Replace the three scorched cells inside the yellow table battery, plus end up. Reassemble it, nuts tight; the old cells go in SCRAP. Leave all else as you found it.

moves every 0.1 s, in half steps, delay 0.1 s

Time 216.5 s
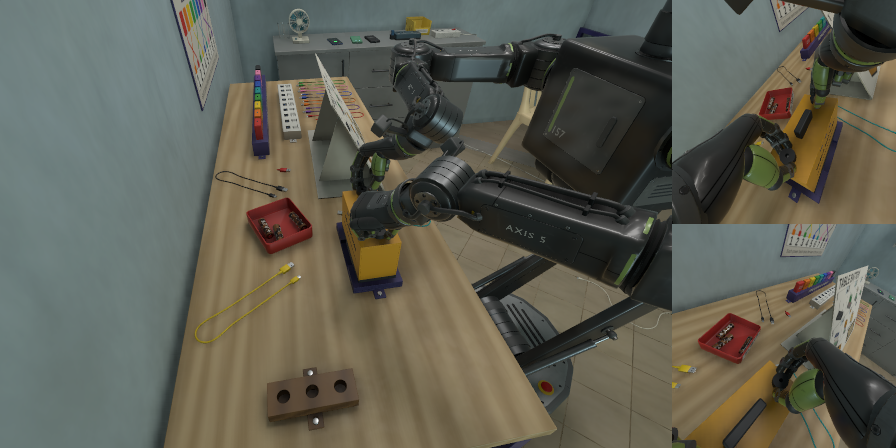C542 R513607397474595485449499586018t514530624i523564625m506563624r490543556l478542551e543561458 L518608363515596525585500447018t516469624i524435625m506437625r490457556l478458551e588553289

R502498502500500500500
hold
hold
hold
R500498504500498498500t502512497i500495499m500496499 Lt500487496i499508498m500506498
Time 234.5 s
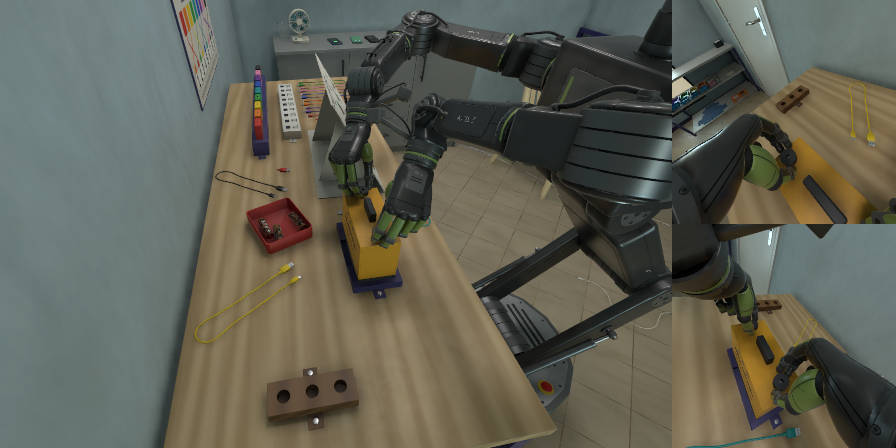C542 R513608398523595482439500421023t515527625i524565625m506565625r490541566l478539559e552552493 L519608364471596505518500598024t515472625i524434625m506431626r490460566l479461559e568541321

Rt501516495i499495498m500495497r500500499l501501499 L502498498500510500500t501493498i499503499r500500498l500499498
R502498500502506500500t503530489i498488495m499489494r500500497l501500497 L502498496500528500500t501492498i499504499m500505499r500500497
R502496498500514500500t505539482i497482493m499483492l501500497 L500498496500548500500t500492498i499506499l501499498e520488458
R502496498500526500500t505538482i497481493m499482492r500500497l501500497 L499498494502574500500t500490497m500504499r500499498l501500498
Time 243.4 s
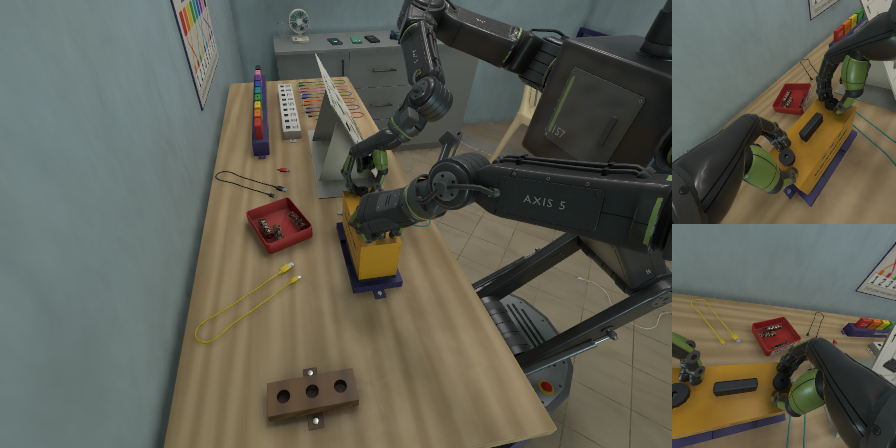C542 R513607397493596472403500525029t514525624i524569625m505569625r490543556l478542551e548538475 L519608364508596528597499475032t516477624i523430626m506429625r490459560l478460554e589541290

R496500500498416502500e524510566 L504498500500436500500r500501504
R496500500498422500500e520496538 L504498500500428500500r500500502l501500503
R498498500496430500500 L504498502502420502500r500500502
R498498498496438500500 L504498504502416500500l500500501
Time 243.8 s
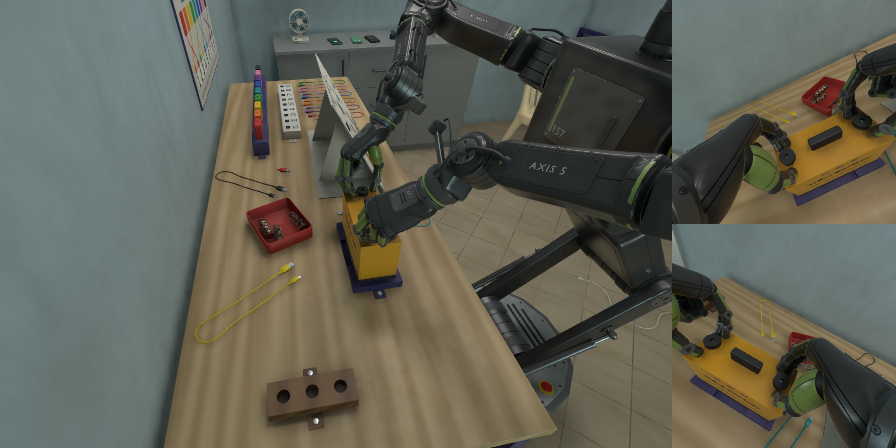C542 R513608398512596474409500460030t514525624i524569625m506571625r490543556l478542551e554539491 L519608364491596528595500531032t515477624i523430626m506430625r490460565l479461559e585540295

R496498498498444502500 L504498504500410498500
R498498500498448502500e494528505 L504498504500402498500e438494592
R500498500498454502500m499500501 L507500505500394500500
R502498500498464502500t500499500r500499501l500500501 L507500505498402498500
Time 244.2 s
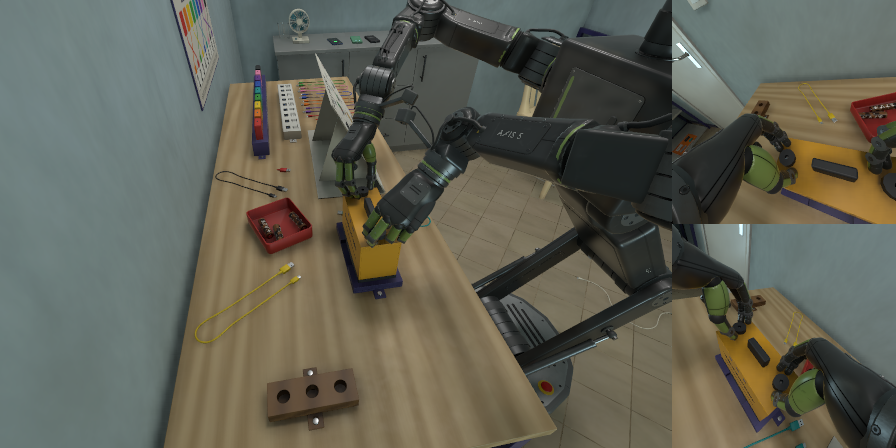C542 R512608398521596479430500428030t514525624i524569625m506571625r490543556l478542551e553544492 L519608364474595516552499585032t515477624i523430626m506430625r490460566l479461559e573539311

R502500500500476500500m500499500 L507500505498420498500e461512580
R504500500500488500500r500500501 L504500504500454498500
Rm500499500 L504498500
R504498498500498500500m500499500
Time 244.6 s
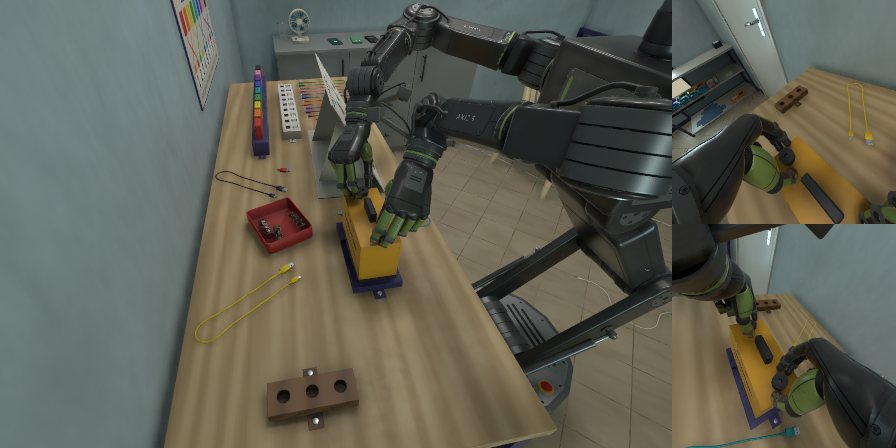C542 R513608398523596481439499421030t514524624i524569625m506570625r490543557l478542552e553548492 L519608365471596505517500599032t515477624i523430626m506430625r490460566l479461559e568541322

L504498498500500500500
hold
hold
hold
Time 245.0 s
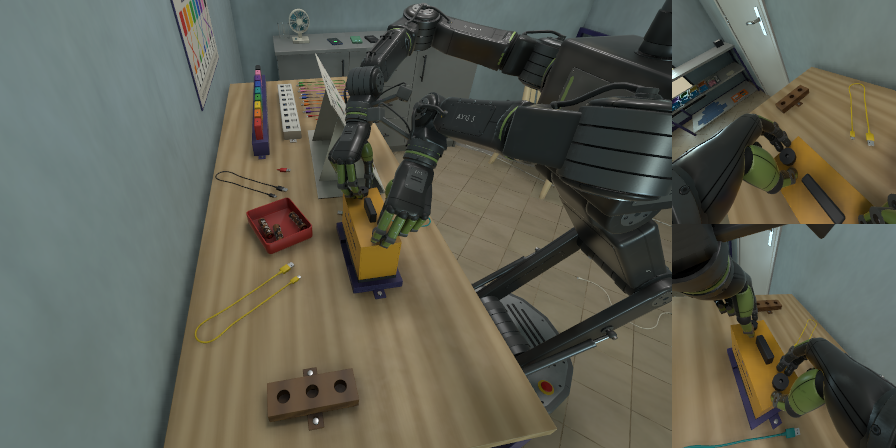C542 R513608398523595482439500421030t514524624i524569625m506570625r490543557l478542552e553548492 L519608365471596505517500599032t515477624i523430626m506430625r490460566l479461559e568541322

hold
L502498498
L502498496
Rm500500499
hold
Rr500499501l500499501
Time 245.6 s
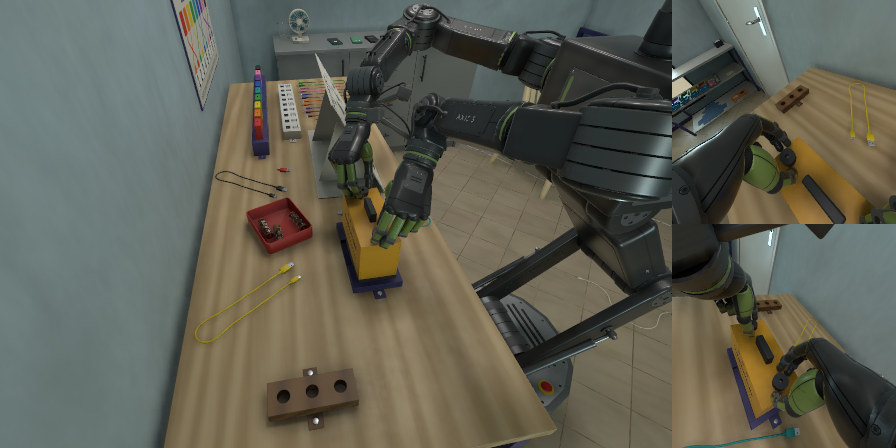C542 R513608398523595482439500421030t514524624i524569625m506570624r490543557l478541552e553548492 L519608364471596505517500599032t515477624i523430626m506430625r490460566l479461559e568541322

Ri500501500m500501501r500498503l501498503
Rt501505500i500495500m500497501r500498509l501498507 L502498498t500495500i500506500m500504500
Ri500495500
Ri500495500m500495500 L502498498500502500500t500495500i500506499m500504500
Rt500499500i500497500m500495500 Lt500496500i500504499m500499500
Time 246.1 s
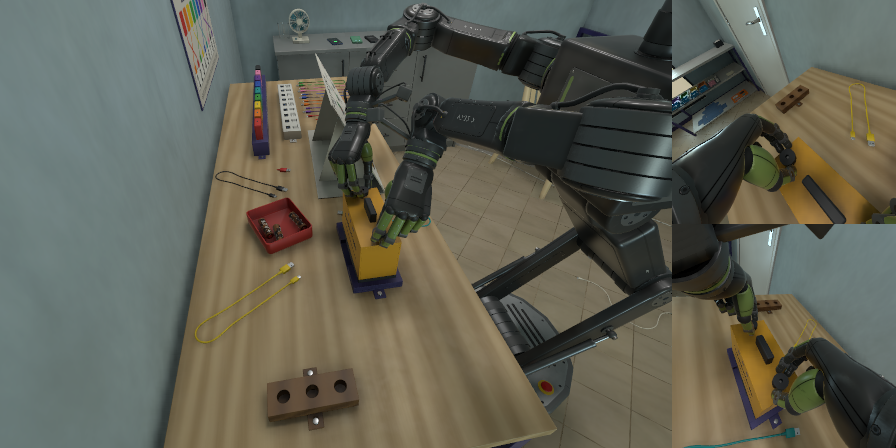C542 R513608398523595482439500421023t515528624i524564625m506566625r490540566l479539559e553548492 L519608364471596505518500598023t515472624i524435626m506433625r490460566l479461559e568541321

R504498498500502500500t501511497i499494498m500495498r500500499l500500499 L502498498500506500500t501495499i500504499m500502499
Rt502521493i498490496m500493496r500500497l500500497 L502498498500510500500t502484495i499509497m500507497r500500497l500499498
R504498500502506500500t503527490i498488496m500490495l501500497 L502498498500522500500t502478492i498512496m499510496l501500497
R502498500500512502500t503525491r500500497 L502498496500538500500t502478492m499509497r500500497l501500497
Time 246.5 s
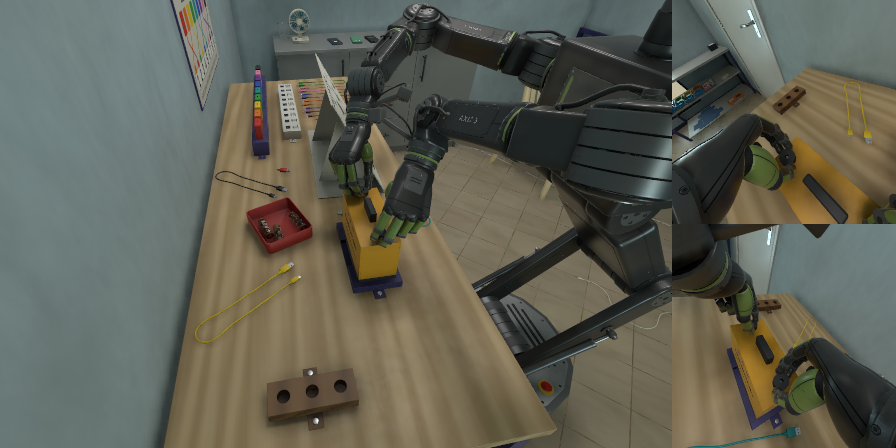C542 R513608398523595481437500422018t515530623i524563625m506564624r490540564l479539557e553548492 L519608364472596508526500596018t516470624i524437625m506435624r490460564l479461558e569540319

R502496500500522500500t502525491i498487496m499489496r500500497l501501498 L501496494500564502500t502477491i498513496m500510497r500500497l501500498e531490439
R502496500500534500500l500501498 L499498492500592502500t502476490m500510496r500500497l500500498
R502498500502544500500t503523492i498488496r500500497l500500498 L499498492500602500500t502473489i498515495m500511495r500500497l500500498e560498404
R504498500504550498500l500500498e503476494 L499496494500596500500t502472489m500512495r500500497l500500498e560504414
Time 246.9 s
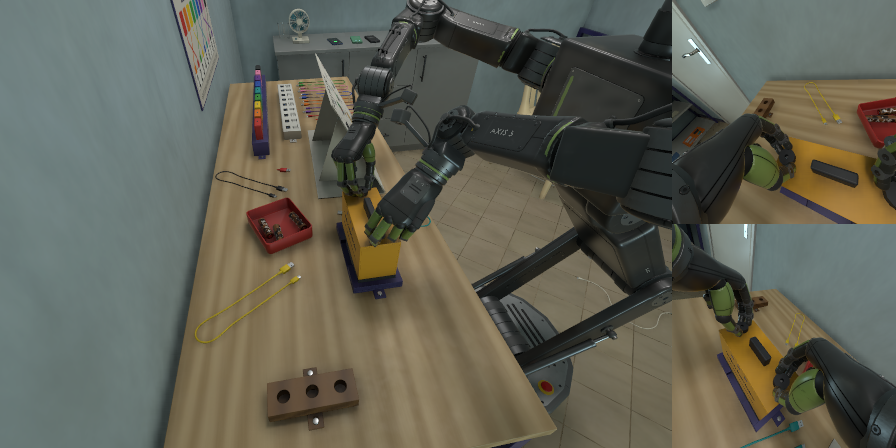C542 R513608398518596477421499439018t514531624i524562625m506564625r490540560l479540554e554540492 L519608364482596522576500565017t516469624i524437625m506436624r491460560l479461555e578539303

R504498500502552498500t503521493i498489496m500490496r500501497l500501498 L499496494500588500500t502473489m500511496l500499498
R504500502502562498500t503519493i498490496m500491496l500501498e493502489 L500496496500582500500t501475490i497514495m500510496r499499498l500499498e547510443
R504498502502572500500t503519494i498490497r500501498 L500498498500578500500t501477491i498513495l500499498e535496465
R504498502502578500500l500501499 L500498498502572500500t501479492i498512496m499509497r500499498
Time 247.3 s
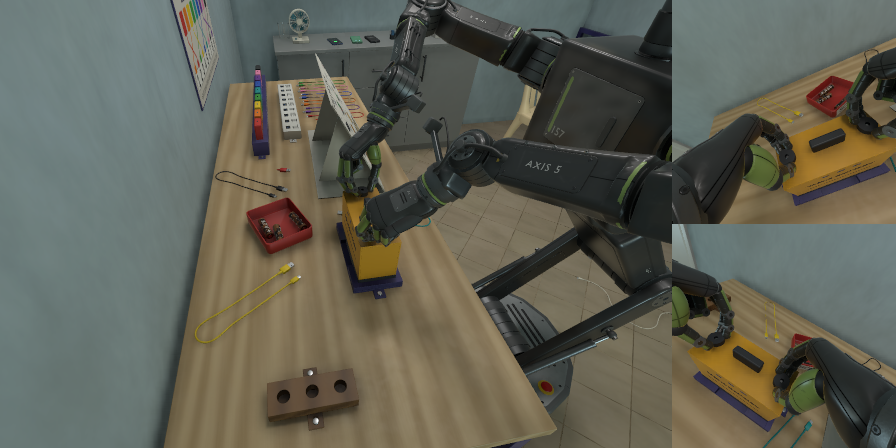C542 R513608398506596472402500479018t514531624i524563625m506564624r490541557l478541552e553540489 L519608364499596528600499509017t516469624i524437625m506436624r490459558l479460552e588540292

R506498501502584500500t503522492m500490496r499501499l500501499 L498498498502564500500t501480493r500499499l500499499e513498489
R506498499502588498500 L498498500502558502500
R506498499502598498500t503521493m500491497r500501499e473492400 L498496500500552502500t500481493m500508497r500498499
R506498499502606498500 L498496500502548502500i498511496
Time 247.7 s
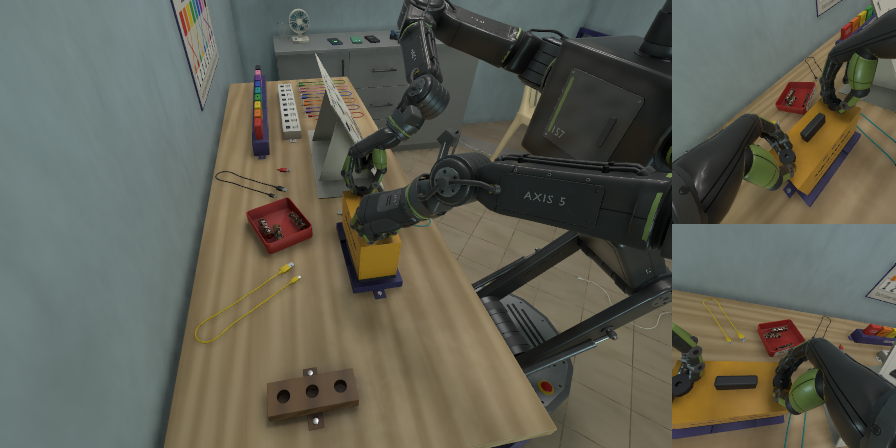C542 R513607397490596472406500534018t514530624i524562625m506564624r490542557l478542551e549539478 L519608364509596527595499470018t516469624i524437625m505436624r490458557l478459551e589541290

R506498497502598498500e484502391 L500496500502536500500
R506498497504582498500 L500496500500524500500t500480493i498512496
R504498500502550500500t504519494i499491497 L502496502500514500500t500479492m500509496
Lt501478492i498513496m500510496
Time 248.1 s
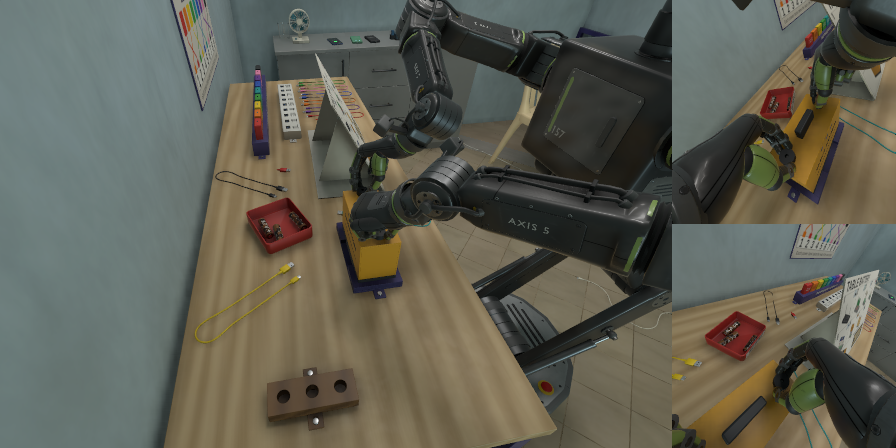C542 R513607397475596485447500585018t514531624i524563625m507565625r490543556l478542551e546539457 L518608364515596525586500448018t515469623i524437625m506436624r490457556l478459551e588547290

R502498504500502500500t504518494m499491496
Rt504517494i498492497 Lt501481493i498512496m500509497
R502498502t503514496i498493498m499494498 Lt500488496i498508497m500505498
R502498502500498500500t501505499i500497500m500498500 Lt500495499i499503499m500502499
